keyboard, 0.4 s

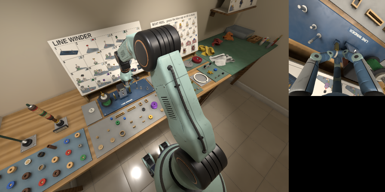R -124 577 530, 0 100 2, -83 1 -56, 2, tips 0 -10 146, 6 5 145, -7 5 145. Base. Camera 669, 0 80 60, 100 0 0

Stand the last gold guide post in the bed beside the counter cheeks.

> f8 x2
